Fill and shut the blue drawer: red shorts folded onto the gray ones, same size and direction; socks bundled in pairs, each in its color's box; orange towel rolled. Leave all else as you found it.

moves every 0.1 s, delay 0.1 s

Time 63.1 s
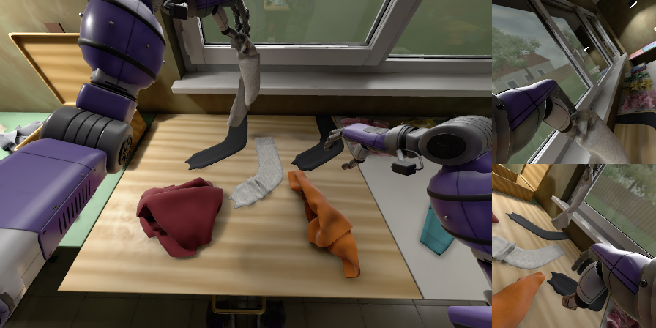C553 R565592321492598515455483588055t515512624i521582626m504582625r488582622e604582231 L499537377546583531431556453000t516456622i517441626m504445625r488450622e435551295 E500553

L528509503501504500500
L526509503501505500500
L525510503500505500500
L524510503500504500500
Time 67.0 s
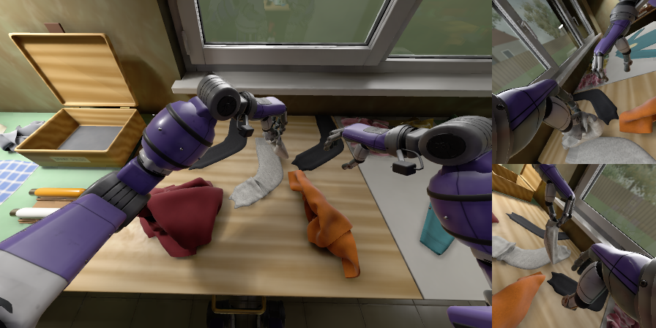C553 R565592321492598515455482587055t515512624i521582626m504582625r488582622e604582231 L521586338526595517420531448000t518456622i523442626m504448624r488450622e434579280 E500553

L491517483497498503500i502522491
L490517483498497503500
L489516483498497503500
L489517484497497504500
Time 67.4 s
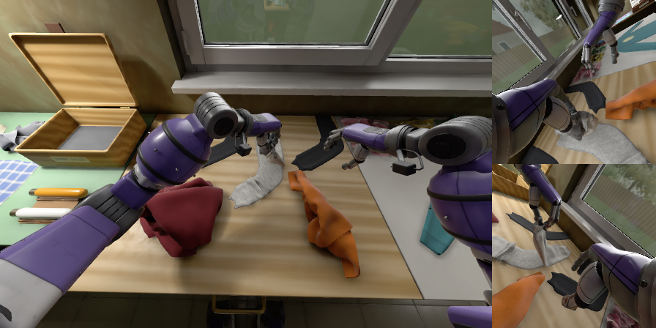C553 R565592321492598515455482587055t515512624i521582626m504582625r488582622e604582231 L517593330521597514421525444000t517456622i516442626m503449623r488451622e430583275 E500553

L489518484497497504500
L489518485498498503500
L489518486498498503500
L489518486497497503500
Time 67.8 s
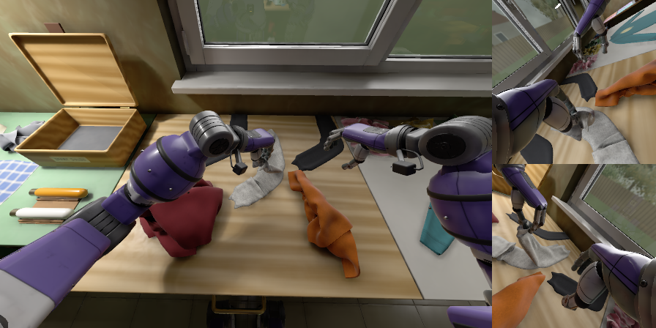C553 R565592321492598515455482587055t515512624i521582626m504582625r488582622e604582231 L512601324515598512422519440000t517456622i516442626m503449623r488451622e426586269 E500553

L489518487497497503500
L489519487497498503500
L489520487497498504500
L490520488498498503500
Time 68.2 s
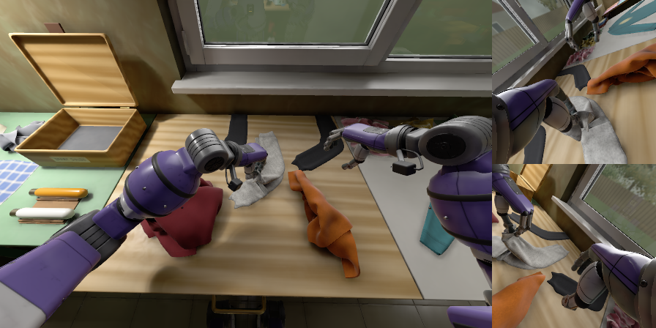C553 R565592321492598515455482587055t515512624i521582626m504582625r488582622e604582231 L507609317510599508424513436000t517456622i516442626m503449623r488451622e422589264 E500553

L489520488498498503500
L489520489497498503500
L492516492498498503500
L494512494498498502500
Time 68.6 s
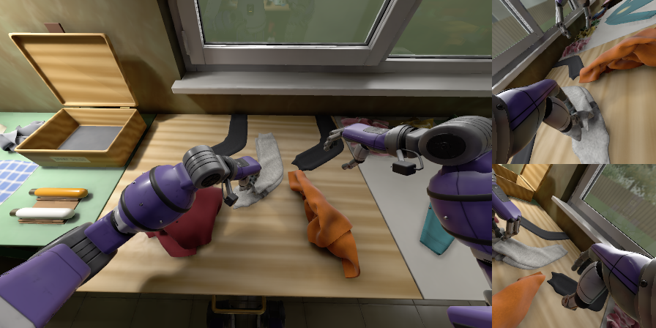C553 R565592321492598515455482587055t515512624i521582626m504582625r488582622e604582231 L502618312506600505425507434000t517456622i516442626m503449623r488451622e418591258 E500553

L497506496499499501500
hold
L500500500
hold
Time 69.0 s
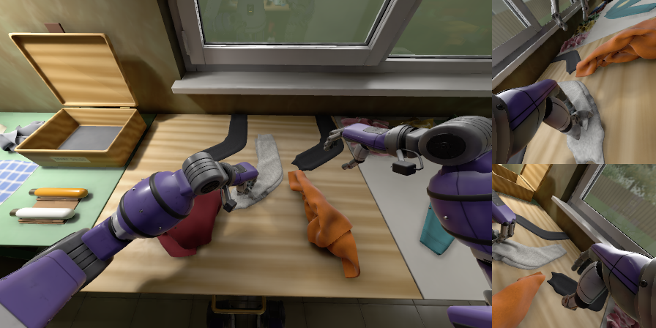C553 R565592321492598515455482587055t515512624i521582626m504582625r488582622e604582231 L500621310504600503426505433000t517456622i516442626m503449623r488451622e417592256 E500553

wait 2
L498502497500503500500
L496504495499505501500
L494506494499505502500
L495505495499505501500
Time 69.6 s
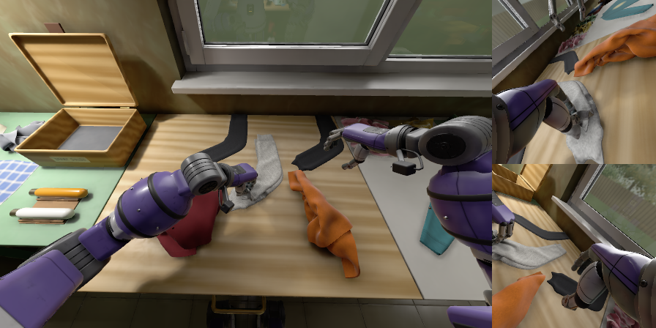C553 R565592321492598515455482587055t515512624i521582626m504582625r488582622e604582231 L499622309503600503424504435000t517456622i516442626m503449623r488451622e416591256 E500553

L497503497
L499501499499501500500
hold
hold
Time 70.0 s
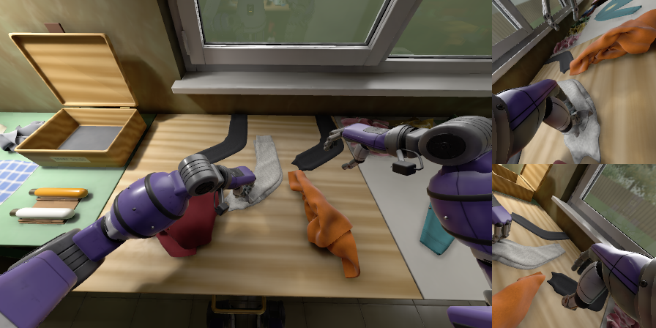C553 R565592321492598515455482587055t515512624i521582626m504582625r488582622e604582231 L498623308502600501421503439000t517456622i516442626m503450623r488451622e414590256 E500553

Lm501505498r500499500
Lt500490495i504512495m501496500r499491501
Lt498515502i503492499m500480502r499477502
Lt497533502i503479499m501470502r499469500
Lt497536502i501479500r501478499
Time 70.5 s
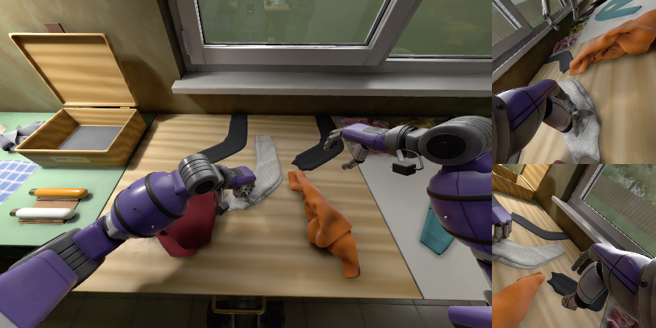C553 R565592321492598515455482587055t515512624i521582626m504582625r488582622e604582231 L498623308502600501421502439001t518458622i520440625m504442624r487441623e414590256 E500553

Lt499522501i501482500m500485500
Lt500508500i501492500r501494499
Lt500501500m500497500
hold
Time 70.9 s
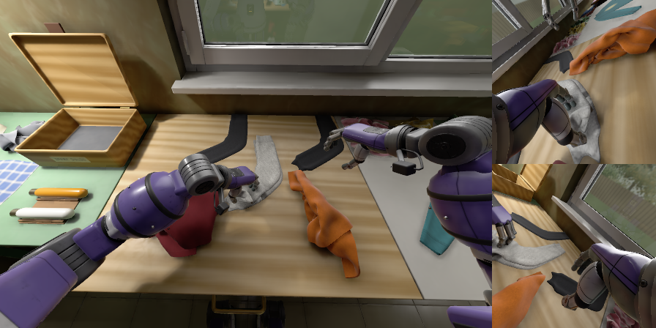C553 R565592321492598515455482587055t515512624i521582626m504582625r488582622e604582231 L498623308502600501421502439060t515491624i521417625m504416625r488418622e414590256 E500553

hold
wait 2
L499503500501500499500
L498506499502500499500
L498507499502500498500
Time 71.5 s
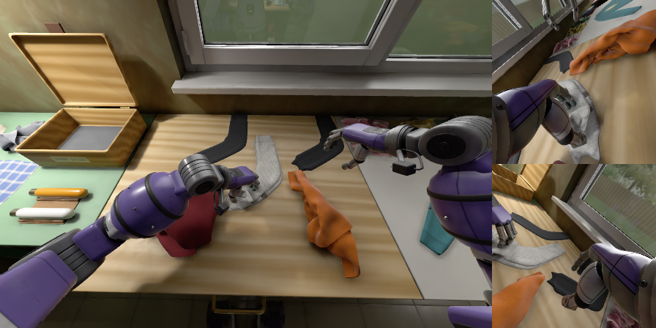C553 R565592321492598515455482587055t515512624i521582626m504582625r488582622e604582231 L498624308503600502421503439060t515491624i521416625m504416625r488415622e414590255 E500553

L499506499502500498500
L499504500
L499502500
hold
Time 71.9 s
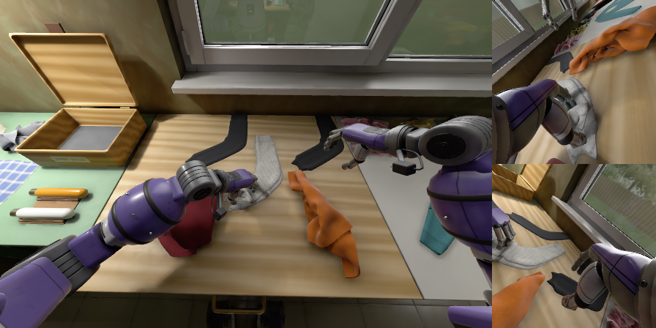C553 R565592321492598515455482587055t515512624i521582626m504582625r488582622e604582231 L497626308505600504421506439060t515491624i521416625m504416625r488415622e413591253 E500553

hold
Lt500496500i500503500m500503500r500503500
Lt500494500i500505500m500505500r500505500
L500502500i500505500m500505500r500505500
Lt500495500i500505500m500505500r500505500
Lt500495500i500505500m500505500r500505500
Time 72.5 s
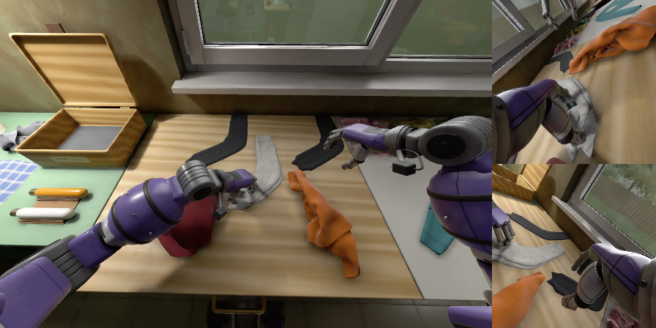C553 R565592321492598515455482587055t515512624i521582626m504582625r488582622e604582231 L497626308505600504421506439052t515487624i521421626m504421625r488420622e413591253 E500553

Li500505500m500505500r500505500
Lt501496500i500505500m500505500r500505500
Lt501496500i500505500m500505500r500505500
Lt501495500i500506500m500505500r500505500
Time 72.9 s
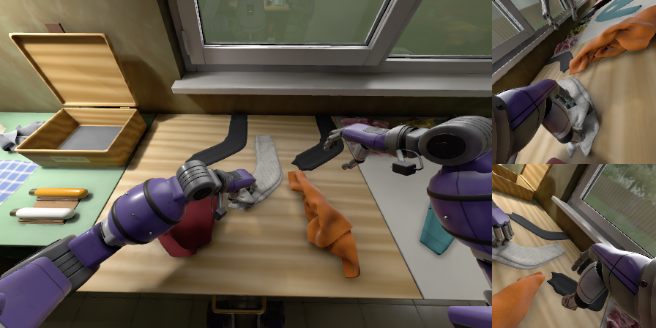C553 R565592321492598515455482587055t515512624i521582626m504582625r488582622e604582231 L497626308505600504421506439042t515484624i521427626m504427625r488427622e413591253 E500553

Li500506500m500505500r500505500
Lt500495500i500506500m500505500r500505500
Lt500495500i500506500m500505500r500505500
Lt500495500i500506500m500505500r500505500
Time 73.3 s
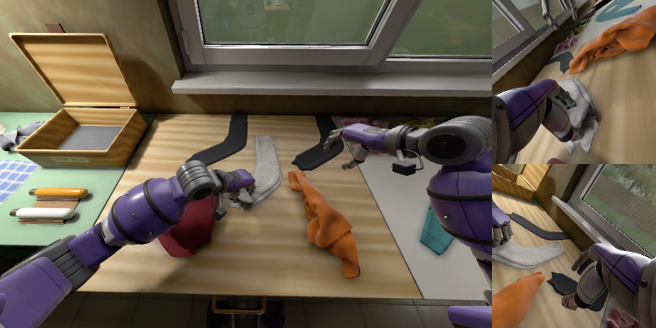C553 R565592321492598515455482587055t515512624i521582626m504582625r488582622e604582231 L497626308505600504421506439031t515479624i521434626m504433625r488433622e413591253 E500553

Lt500495500i500507500m500505500r500505500
Lt500495500i500507500m500505500r500505500
Lt500495500i500507499m500505500r500505500
Lt500495500i500508499m500505500r500505500
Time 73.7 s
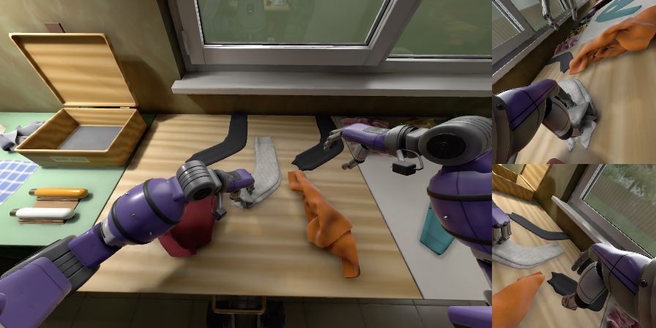C553 R565592321492598515455482587055t515512624i521582626m504582625r488582622e604582231 L497626308505600504421507439019t515474624i521441626m504439626r488440622e413591253 E500553

Lt500495500i500507500m500505500r500505500
Lt500494500i500506500m500505500r500506500
Lt500494500i500508498m500505500r500506500
Lt500493500m500506500r500506500
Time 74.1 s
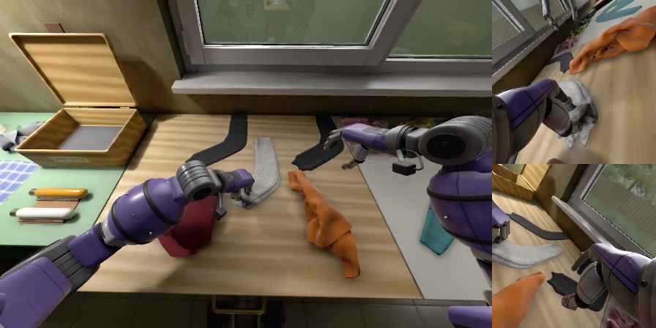C553 R565592321492598515455482587055t515512624i521582626m504582625r488582622e604582231 L497626308505600504421507439008t515469625i522447626m504445626r488447622e413591253 E500553

Lt500492499m500506499r500505500
Lt501497499i499503499m500506499
Lt501488497i498507498m500503499
Lt502476492i498514495m500505497
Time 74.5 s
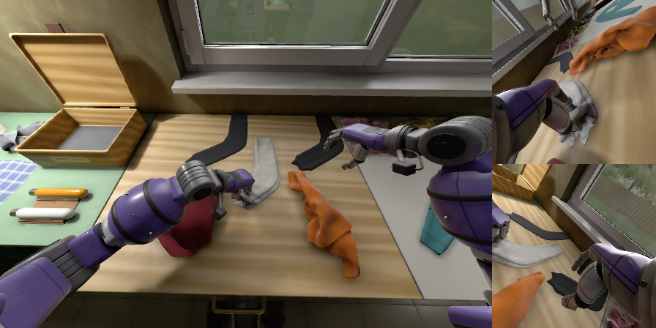C553 R565592321492598515455482587055t515512624i521582626m504582625r488582622e604582231 L497626308505600504421507439005t515469625i522448626m504450626r488452622e413591253 E500553

Lt504466486i498519491m501508495
Lt505464484i497520490m501509495
Li497521490
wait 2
L500498500498500501500
L501494501497500504500
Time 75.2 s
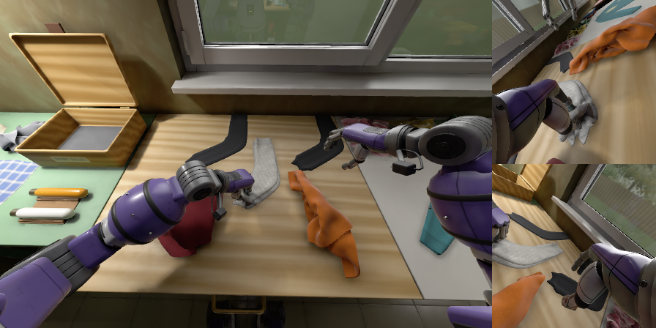C553 R565592321492598515455482587055t515512624i521582626m504582625r488582622e604582231 L497626308505600504421507439002t515466625i521449626m504450625r488452622e413591253 E500553

L502491502496500506500
L504488503495500507500
L504489504494500507500
L505490504494500507500
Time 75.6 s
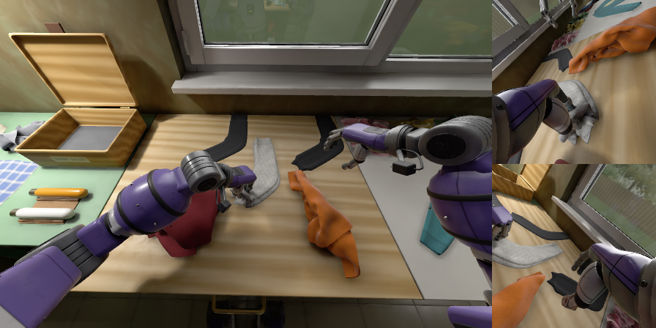C553 R565592321492598515455483588055t515512624i521582626m504582625r488582622e604582231 L498622308497600498421497439002t515466625i521449626m504450625r488453622e416590259 E500553

L506492504494500507500
L506493505494499507500
L507493507495499507500
L509494507495499507500
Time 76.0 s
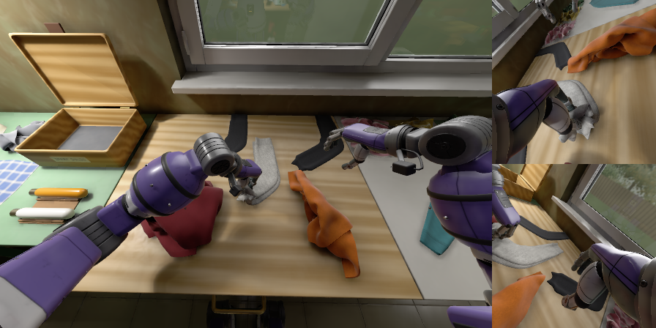C553 R565592321492598515455483588055t515512624i521582626m504582625r488582622e604582231 L500618310487599489422483439002t515466625i521449626m504450625r488453622e424587267 E500553

L510495508494499507500
L510496509494499507500
L509497508496499506500
L507499505497499504500
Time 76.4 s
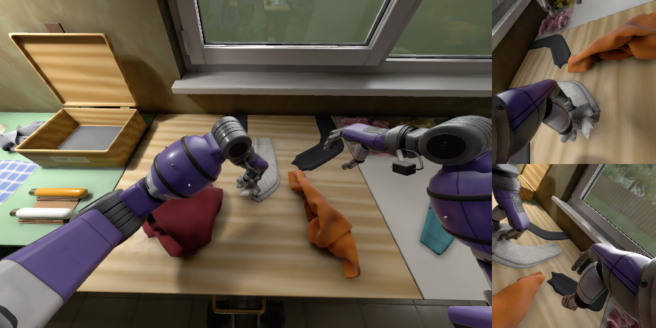C553 R565592321492598515455483588055t515512624i521582626m504582625r488582622e604582231 L503616313477595481426470440002t515466625i521449626m504450625r488453622e433584275 E500553

L504500502
L500500501
hold
L500500500
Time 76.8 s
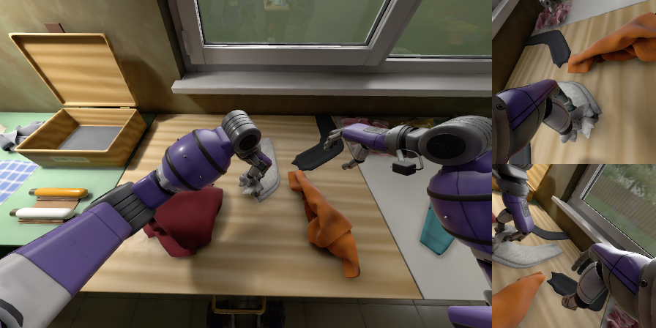C553 R565592321492598515455483587055t515512624i521582626m504582625r488582622e604582231 L505616314474594478427466441002t514466625i521449626m504450625r488453622e437583277 E500553

L501500500500500501500
L503501502499499502500
L505501505497499504500
L508501507495499506500e514486515
